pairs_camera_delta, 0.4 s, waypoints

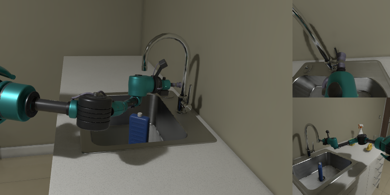R 135 -50 1077, 90 0 43, 40 38 -84, 40. Camera 1444, 6 -92 -38

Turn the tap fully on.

position x=+24 y=+11 z=+17 rotation rx=+0.3 ry=+0.3 rz=-0.1
